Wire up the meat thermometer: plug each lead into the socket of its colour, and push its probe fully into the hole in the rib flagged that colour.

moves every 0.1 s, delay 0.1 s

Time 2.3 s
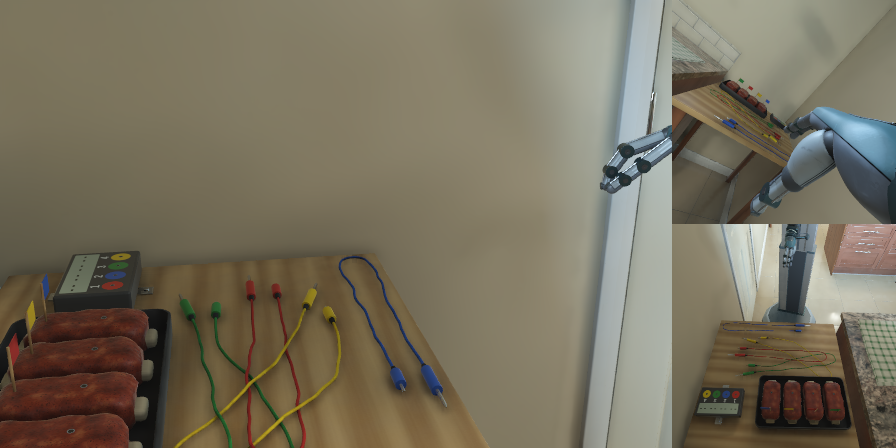C519 R593570465453588500412453508096t515488623i521606624m504606625e580474470

hold
Rm500498500
Ri498500500m500481499
Ri496500500m500456485
Ri495500500m501444462
Ri496500500m502457456
Rm502480467
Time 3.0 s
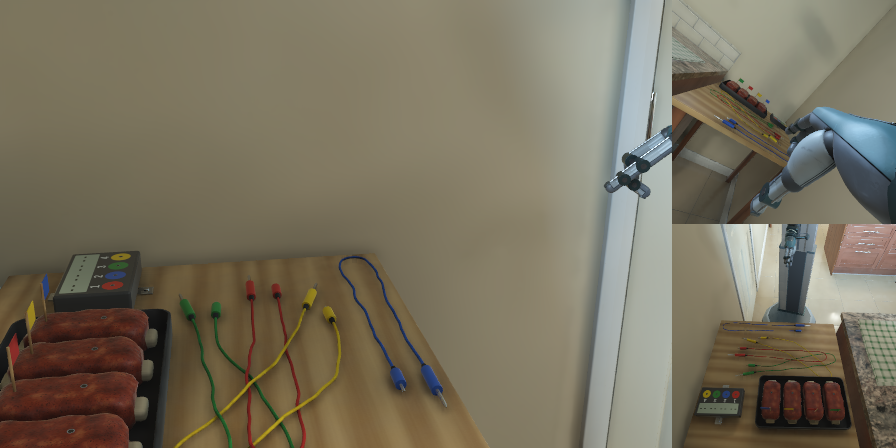C519 R593570465453588500412453508077t515488623i517605624m505554602e580474470

hold
Rm501498493
Rm500500495
B504500502
B514500506
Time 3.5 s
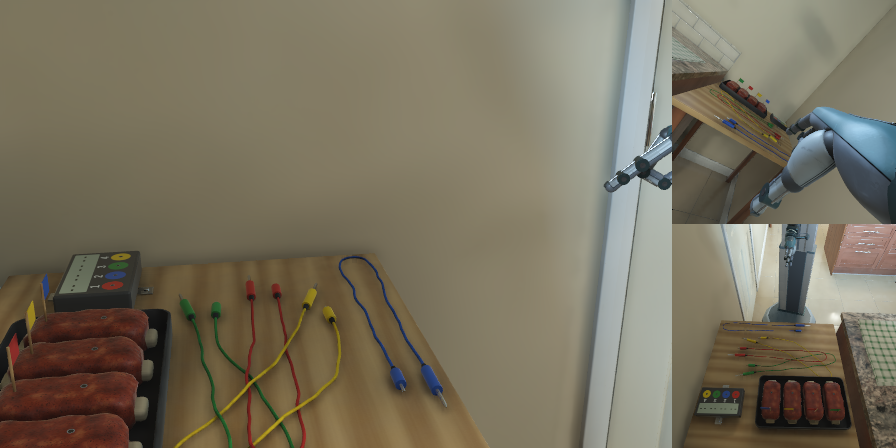C519 R593570465453588500412453508072t515488623i516605624m506543575e580474470

B527500513
B540501519
B551501525
B559501527
B563502529
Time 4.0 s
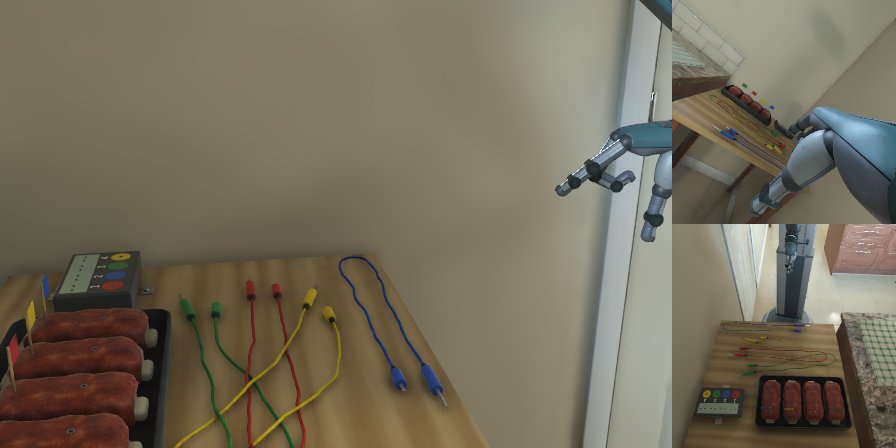C519 R574570461453588497412453503072t515488623i516605624m506544574e564474466

B563502530
B560502528
B555501524
B546501520
B534501515
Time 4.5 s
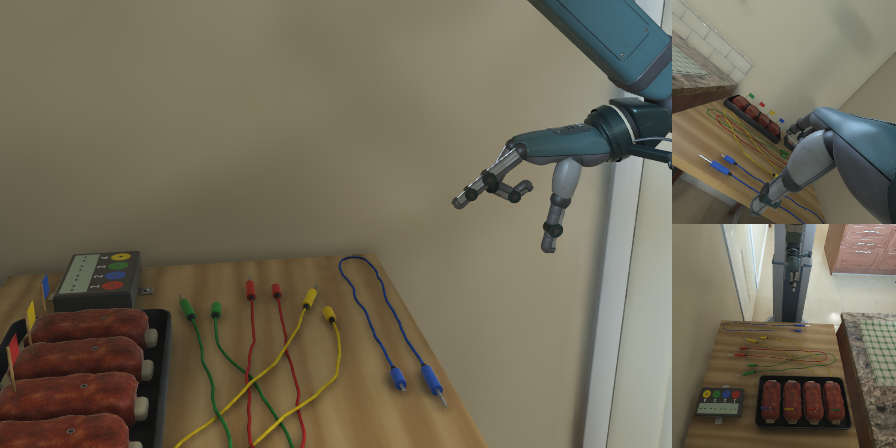C519 R543570451454588492412454494072t515488623i516605624m506544574e533474455

B520500510
hold
hold
hold
hold
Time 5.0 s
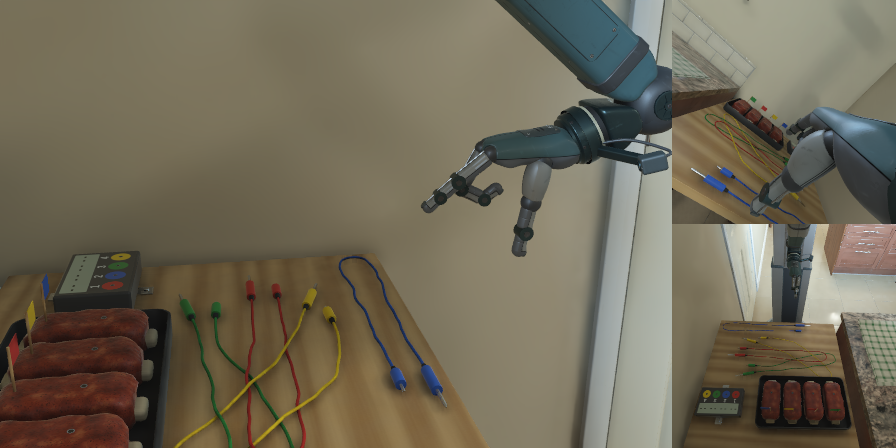C519 R537570449454588491412453492072t515488623i516605624m506544574e523474451

hold
R488500502500501500500t500508501i500487501
R476498505500503499500t500512501i500483499
R464495510501505498500t500514501i500485497
R457491516503506496500t500511497i500486485
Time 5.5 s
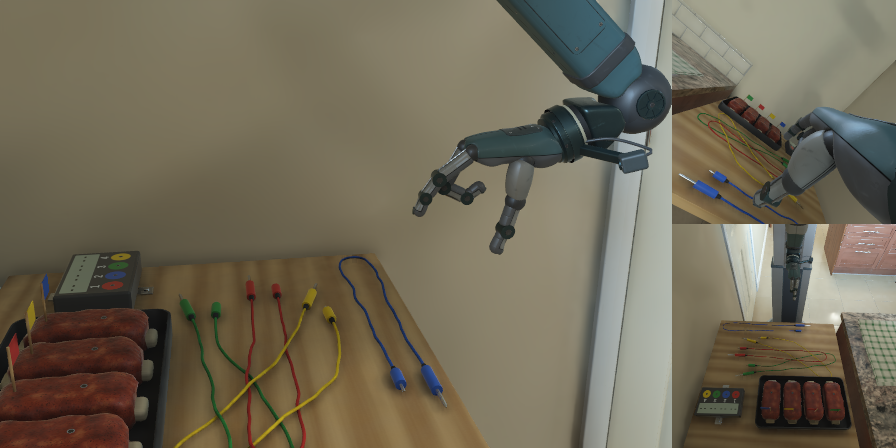C519 R530569450455589493411454494056t515497624i516591624m506544574e523470453

R454487520506505495500t500511491i500488484
R454483523508503493500t501513483i501490487
R454482524509502492500t500510485i501491495
R453482524509501492500t500511490i501491499
R453484523509500493500t500511496i501488500
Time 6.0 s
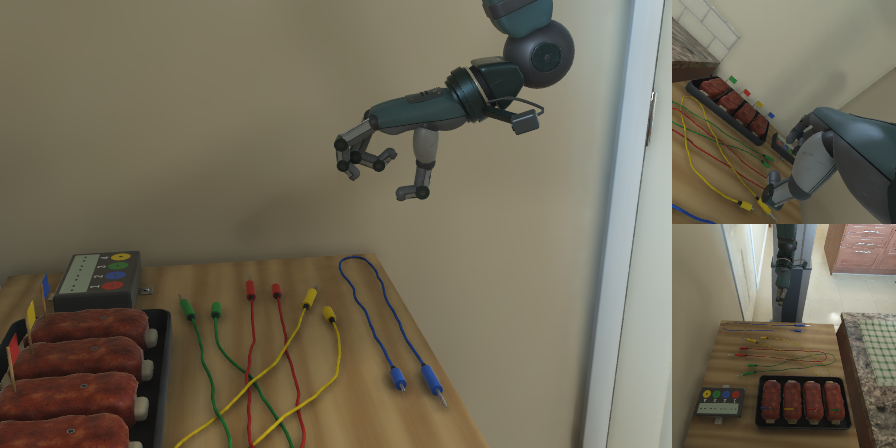C519 R507562462465593506406465496028t516515609i516573608m506544574e524441464

R452485523508499493500t501510499i500495500
R452487522506500494500t502510499i501495500
R452489522505500495500t501507500i500497500
R453492520504501496500t501506500
R454494518502501497500t500500498i501494497m500500499
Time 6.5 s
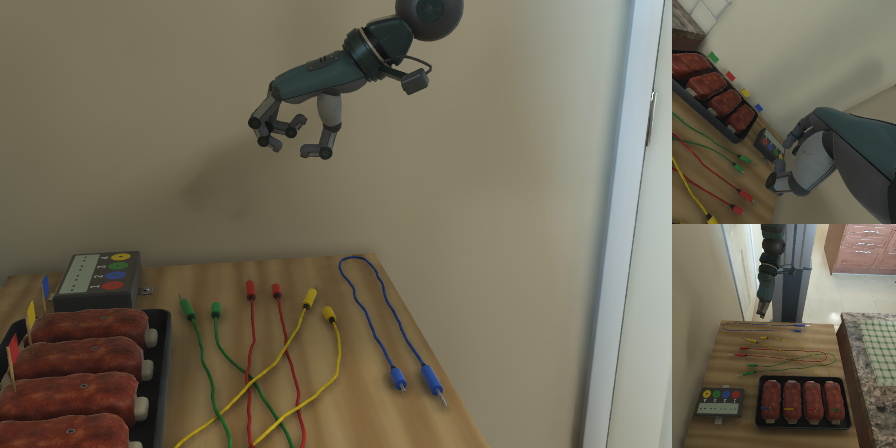C519 R482556475475595517403477492010t517529607i518564608m506544574e530424470

R460496514501501498500t500499500i500499500m500499500
R468498511t500499499i501497499m500499500
R476499508500501500500t501509496i502491496m500500498
R483500505t500502499i500499499m500501500
R491500503t500500501i499504501
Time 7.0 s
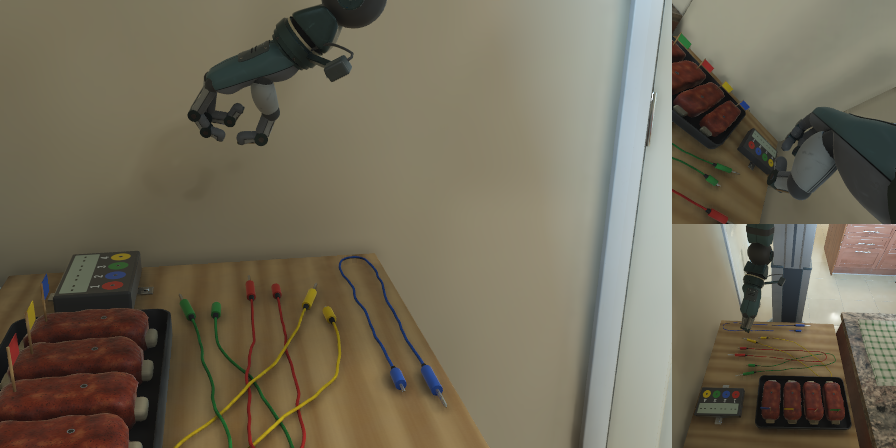C519 R464554481479596519402480493002t518533604i519557605m506543573e530425473

hold
R500499500i499504502m500500501
hold
R500500500
R500503500e500503500
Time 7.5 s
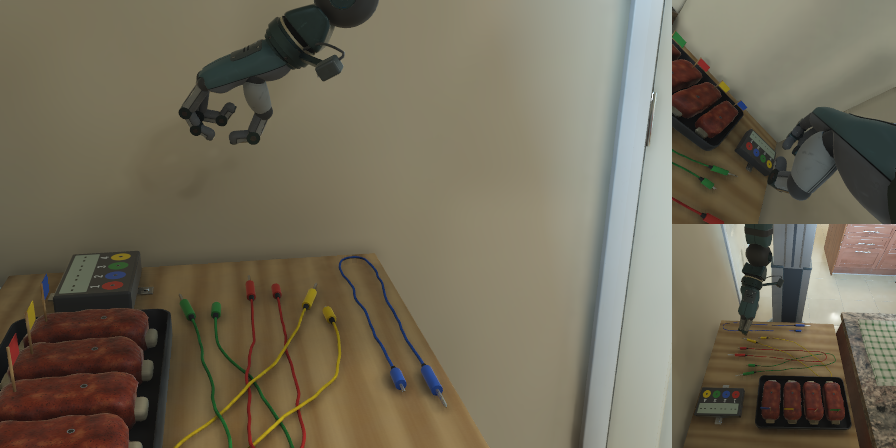C519 R463554482478596519402479493007t518531606i518563608m506544574e530425474

R500509500e500509500
R500515500e500515500
R500520500e500520500
R500525500e499525500
R500528500e498527500
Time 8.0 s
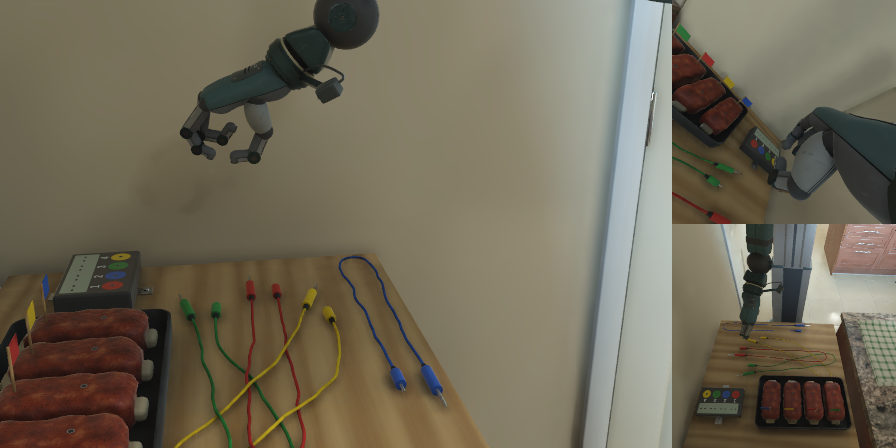C519 R463562482478596519402479493007t518531606i518563608m506544574e529431474

R500525500e499524500
R500522500e500522500
R500520500e501521500
R501522500e500522500
R500521500e500521500
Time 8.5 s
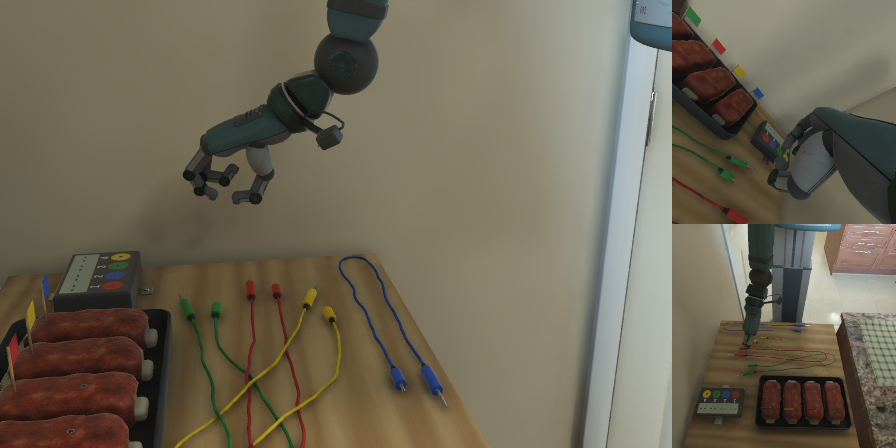C519 R463574482478596519402479493007t518531606i518563608m506544574e529444474

R500521500e500521500
R500520500e500521500
R500520500e500520500
R500520500e500521500
R500521500e500521500
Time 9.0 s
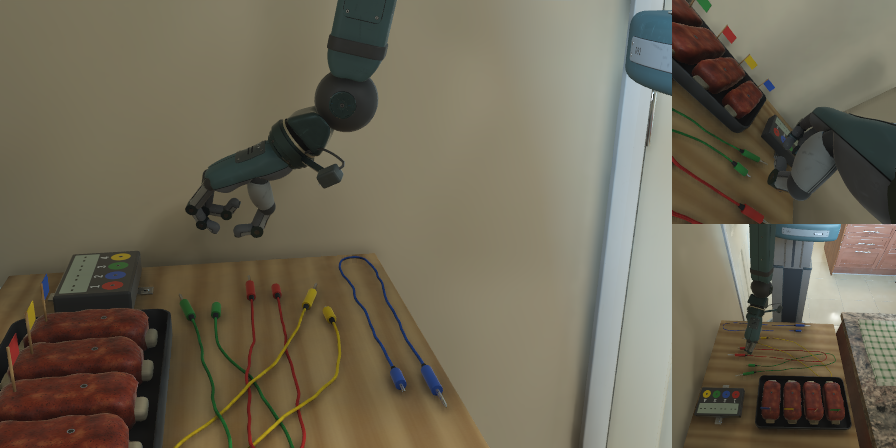C519 R463586482478596519402479493007t518531606i518563608m506544574e529455474

R500520500e500520500
R500519500e500520500
R500518500e501518500
R500513500e503514500
R500507500
